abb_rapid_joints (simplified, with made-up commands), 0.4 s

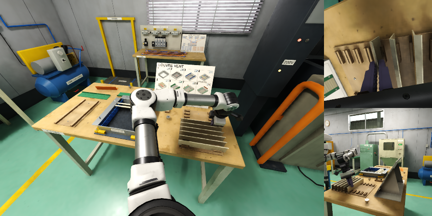R joints -16 102 95 102 99 77 13, 733 -302 51, 34 -7 -94, -92 19 -35, 6. Torso joints 548. Base. Head 0 39. Camera 256 0 551, 78 0 -63, 0 -100 0
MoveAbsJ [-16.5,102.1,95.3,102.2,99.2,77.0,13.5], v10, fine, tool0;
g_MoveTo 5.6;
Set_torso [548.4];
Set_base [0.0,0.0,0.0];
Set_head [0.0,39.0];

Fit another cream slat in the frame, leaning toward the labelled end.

MoveAbsJ [-16.7,103.5,93.5,101.8,97.3,78.2,14.4], v20, fine, tool0;
g_MoveTo 0.0;
Set_base [0.1,0.1,0.0];
